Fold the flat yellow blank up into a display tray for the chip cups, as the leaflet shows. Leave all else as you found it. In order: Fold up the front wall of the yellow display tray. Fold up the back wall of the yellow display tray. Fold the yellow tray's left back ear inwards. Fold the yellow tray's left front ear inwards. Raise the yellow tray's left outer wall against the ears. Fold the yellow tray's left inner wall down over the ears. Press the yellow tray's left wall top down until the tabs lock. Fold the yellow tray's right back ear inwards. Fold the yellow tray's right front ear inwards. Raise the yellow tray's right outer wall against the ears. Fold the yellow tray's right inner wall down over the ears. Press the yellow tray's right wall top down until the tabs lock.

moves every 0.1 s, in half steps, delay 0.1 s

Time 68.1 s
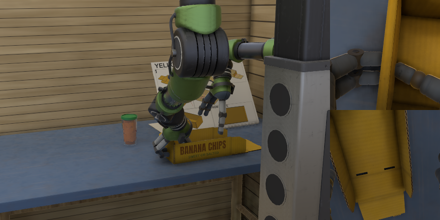C514 R538594591477597511470483594126t500425645i512574646m488574647e603523539 L501616570474585546591505541009t500517627i512491629m488490626e519523466

R490494500490526503500t500512500i500487500m500488500
R486492501485540507500t500512500i500488500m500489500
R483490501482548510500t500511500i500489500m500490500 Lt500488494i500518490m500506496
R483492501481552508500t500511500i500488500m500489500
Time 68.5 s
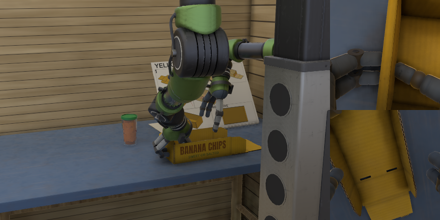C514 R536593591476597508488489599104t500439646i512559647m488560647e603523540 L501616570474585546591505541009t500517627i512491629m488490625e519523466

R481492502481552508500t500511500i500488500m500489500
R481492502481552508500t500511500i500488500m500490500
R478490502479552509500t500511496i500488494m500489497
R473490502476550509500t500511492i500488490m500489493
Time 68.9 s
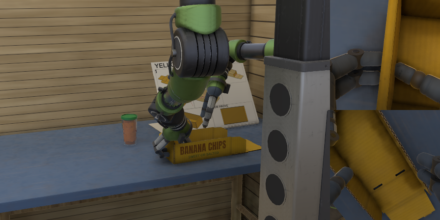C514 R533592591474596505515498599079t500451646i512546646m488549647e604523540 L501616570474585547591505541009t500517627i512491629m488490625e519523466

R463490502474548509500t500513486i500487485m500488487
R453492502469544507500t500510492i500496497m500493494
R446496500467544507500t500511497i500495499m500492498
R445498499467544507500t500503495i500498496m500496494 Lt500488495m500507495
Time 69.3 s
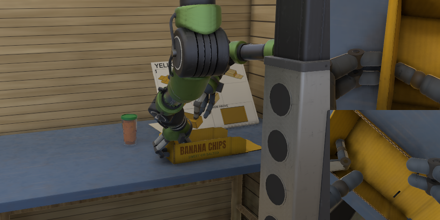C514 R527591591471596498541515590051t500466634i512534636m488535637e603522542 L501616570474585547591505541009t500517627i512491629m488490625e519523466

R443502497467544507500i500498494m500498493
R445504496468544508500m500500494
R445506493468544508500t500504498i500498499m500498500
R447508492467544507500t500499500i500501500m500500499
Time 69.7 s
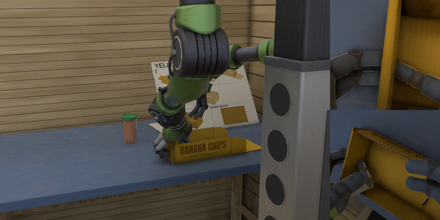C514 R517591591465593487561533572046t500468629i512531631m488531631e599521546 L501616570474585547591505541009t500517627i512491629m488490625e519523466

R447508489467544507500t500499500
R445508483469538507500i500501500m500501499
R437510474476526509500
R431510466483514511500
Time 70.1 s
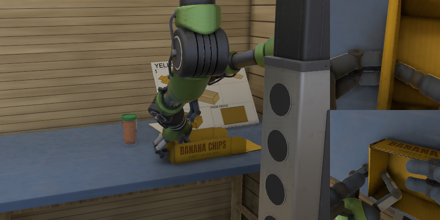C514 R506593588457588479575548546046t500468629i512531631m488531630e595519548 L501616570474585547591505541009t500517627i512491629m488490625e519523466

R427512459487504513500
R427514452489500512500
R425514450489498512500
R439512457490498510500
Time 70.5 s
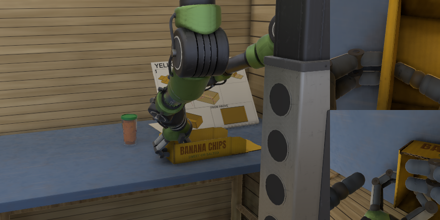C514 R493595581451583473572556541046t500468629i512531631m488531630e587516552 L501616570474585547591505541009t500517627i512491629m488490625e519523466

R463506474
R487502487498500504500
hold
hold
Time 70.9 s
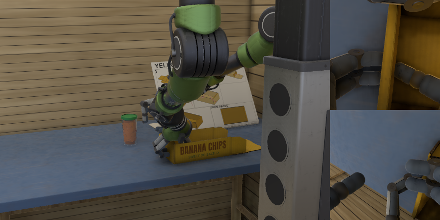C514 R488596577449581471570559540046t500468629i512531631m488531630e583514554 L501617570474585547591505541008t500517627i512491629m488490625e519523466

Lt500489496m500507495
hold
hold
hold
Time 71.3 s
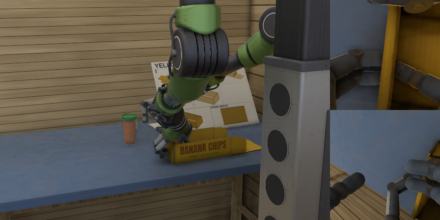C514 R488596577449581471570559540046t500468629i512531631m488531630e583514553 L501616570474585547591505541008t500516627i512492629m488490625e519523466

R501508502500504500500
R504518505500506500500
R504524505
R505522503
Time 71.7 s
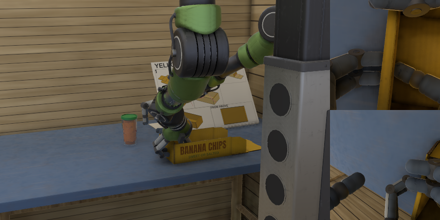C514 R488598578448581472571559538044t500468629i512529630m488530630e583513554 L501616570474585547591505541008t500516628i512492629m488491625e519523466

R506524501
R506526498i500504502m500503502
Ri500507503m500505503 Lt500488495i500520489m500509495
Ri500510504m500507504
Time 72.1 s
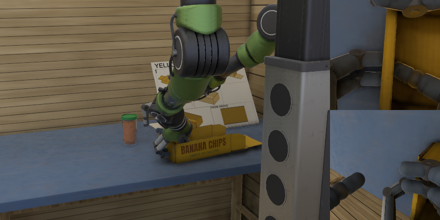C514 R489600578449582473572558538038t500468629i512523627m488525627e581512555 L501617570474585547591505541004t500515628i512493629m488493623e519523466

Ri500513506m500510506
Ri500515506m500511506 Lt500488494
Ri500517507m500513507 Lt500487493
Ri500518507m500514507
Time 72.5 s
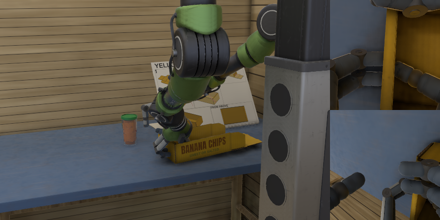C514 R489600578450582474573557538039t500468629i512523628m488525627e582512555 L501617570474585547591505541004t500515629i512494630m488494624e519523466

Ri500519506m500514507
Ri500520505m500515506 Lt500487493i500517490m500506496
R503522495i500520505m500515506 L503504497t500491495i500514492m500504497
Ri500520505m500514506 L502502499t500493497i500513494m500502499
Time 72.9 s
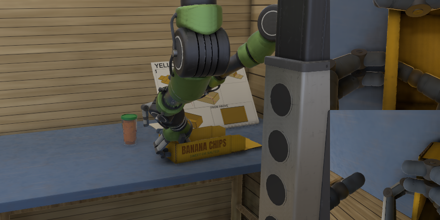C514 R489599578450583474573556538043t500468629i512528630m488529629e582513555 L502617570474585547591505541004t500516630i512494630m488494624e519523466

R506524495i500519505m500513506 L502500499t500495497i500511494m500501500
R506524495i500519504 Li500510495m500499501
R509526492m500512506 Lt500495497
Li500509495m500498501
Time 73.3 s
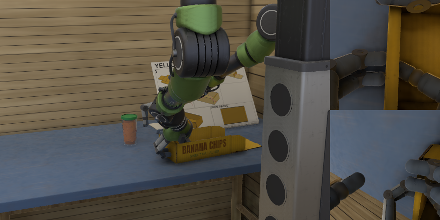C514 R488599579450583475574556538045t500468629i512531631m488530631e581512555 L502617570474585546591505541006t500517631i512495630m488494624e519523466

Lt500495497m500495504
Rm500514505 Lt500496497i500508495
hold
Ri500515505
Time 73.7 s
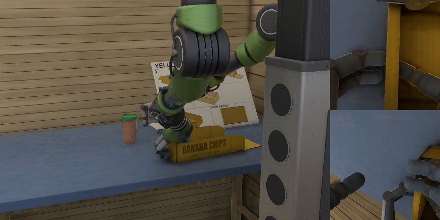C514 R488600580450583475574555539045t500468629i512532630m488529631e581512555 L502617570474585546591505541009t500518630i512495630m488489628e519523466

Lt500497498i500505497
Rm500515504 L500496500t500499500i500501500m500501500
L502492499t500501500i500499500m500499499
Ri500514505m500516504 L500490497t500503500i500498500m500498500
L499490498t500504500i500497499m500496500
L499492498t500506500i500492499m500493501
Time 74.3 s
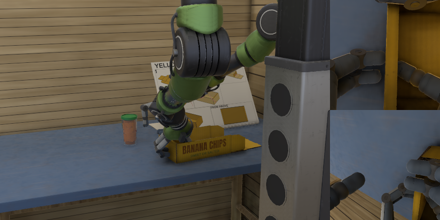C514 R488600580450583475574556539046t500468629i512532630m488530631e581512555 L502615569474585546591505540012t500520630i512492631m488488628e519523465

R507522484i500514506m500516504 L499494498t500513500i500479500m500484502
R506514485i500513506 Lt500519509i500473507m500477511
R503502485m500517504 L497498500t500522514i500472515m500477516
R503488485m500516503 L498498501t500522513i500474514m500478514
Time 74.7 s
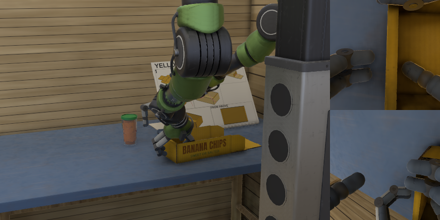C514 R488599580450583475573556539047t500468629i512534631m488531632e582513555 L502614569474585546591505540049t500536636i512470635m488469635e519523464

R504476486i500510504 L500494500m500488507
R505468488i500506502m500509500 L502492499t500505502m500491503
R518464500499502506500i500502500m500504499 L504492499
R553464527506508508500i500493497m500492498 L508492504496500498500
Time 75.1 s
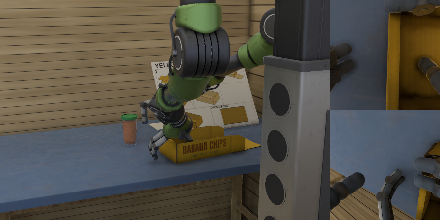C514 R488596578449582473572558538058t500468629i512542636m488544634e586516551 L502613569475585546591505540085t500553646i512449647m488451646e519523463

R589470551513512510500i500490496m500488497 L512496508490502498500
R611476569519516510500i500491496m500489497 L514498514486502496500
R616482575522518508500m500493498 L514500517486502496500
R616490575524520501500 L514500517486500496500
